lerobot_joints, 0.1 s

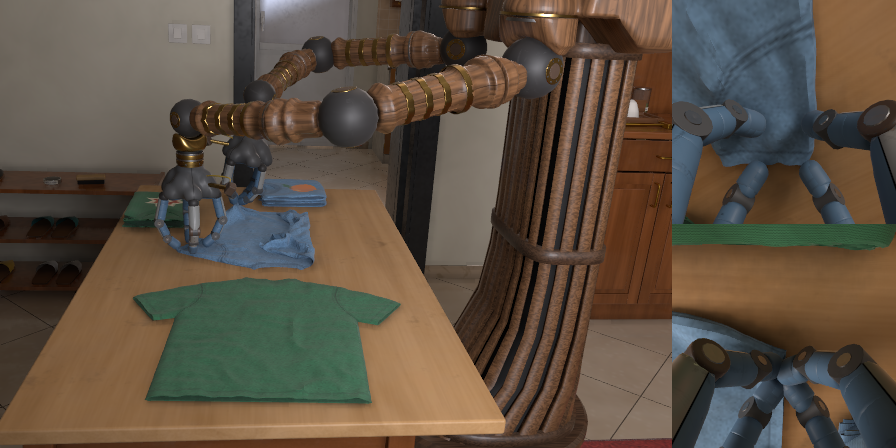R joints 38 84 -102 106 70 -79 -156, 695 -130 43, 19 -3 -98, -66 -74 -10, 4, tips 0 -14 175, 7 -2 171, 0 10 173, -11 1 173. L joints 29 80 -95 76 81 -82 -31, 795 141 24, 0 0 -100, -20 98 0, 48, tips 0 34 179, 34 0 179, 0 -34 179, -33 0 179. Torso joints 249. Base. Camera 661 1616 584, -13 -94 -33, -99 11 5
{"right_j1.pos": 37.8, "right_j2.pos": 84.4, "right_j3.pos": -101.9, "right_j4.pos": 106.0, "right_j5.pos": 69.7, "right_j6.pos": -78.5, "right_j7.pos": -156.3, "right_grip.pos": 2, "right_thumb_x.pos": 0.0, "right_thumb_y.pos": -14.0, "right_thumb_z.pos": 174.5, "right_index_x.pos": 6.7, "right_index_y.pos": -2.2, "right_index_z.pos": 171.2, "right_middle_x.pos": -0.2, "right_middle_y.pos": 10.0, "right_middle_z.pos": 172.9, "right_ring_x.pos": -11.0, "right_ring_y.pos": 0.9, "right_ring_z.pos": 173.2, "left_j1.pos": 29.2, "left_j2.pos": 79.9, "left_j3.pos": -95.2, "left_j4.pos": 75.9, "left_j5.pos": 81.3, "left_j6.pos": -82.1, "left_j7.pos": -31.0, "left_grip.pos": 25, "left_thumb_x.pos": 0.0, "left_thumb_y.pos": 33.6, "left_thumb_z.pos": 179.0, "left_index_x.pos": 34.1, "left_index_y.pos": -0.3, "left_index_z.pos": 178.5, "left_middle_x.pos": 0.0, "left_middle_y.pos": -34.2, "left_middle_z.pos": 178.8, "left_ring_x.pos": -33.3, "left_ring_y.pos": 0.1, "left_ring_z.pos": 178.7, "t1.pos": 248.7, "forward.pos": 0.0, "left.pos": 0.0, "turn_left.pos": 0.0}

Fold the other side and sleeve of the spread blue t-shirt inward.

{"right_j1.pos": 37.8, "right_j2.pos": 84.4, "right_j3.pos": -101.9, "right_j4.pos": 106.0, "right_j5.pos": 69.7, "right_j6.pos": -78.5, "right_j7.pos": -156.3, "right_grip.pos": 0, "right_thumb_x.pos": 0.0, "right_thumb_y.pos": -0.3, "right_thumb_z.pos": 165.8, "right_index_x.pos": -10.1, "right_index_y.pos": -0.2, "right_index_z.pos": 159.1, "right_middle_x.pos": -0.2, "right_middle_y.pos": -9.2, "right_middle_z.pos": 159.2, "right_ring_x.pos": 8.9, "right_ring_y.pos": 0.0, "right_ring_z.pos": 159.8, "left_j1.pos": 29.2, "left_j2.pos": 79.7, "left_j3.pos": -95.3, "left_j4.pos": 75.7, "left_j5.pos": 81.1, "left_j6.pos": -82.0, "left_j7.pos": -31.1, "left_grip.pos": 25, "left_thumb_x.pos": 0.0, "left_thumb_y.pos": 33.0, "left_thumb_z.pos": 179.0, "left_index_x.pos": 33.4, "left_index_y.pos": -0.3, "left_index_z.pos": 178.4, "left_middle_x.pos": 0.0, "left_middle_y.pos": -33.4, "left_middle_z.pos": 178.7, "left_ring_x.pos": -33.5, "left_ring_y.pos": 0.0, "left_ring_z.pos": 178.7, "t1.pos": 248.7, "forward.pos": 0.0, "left.pos": 0.1, "turn_left.pos": 0.0}
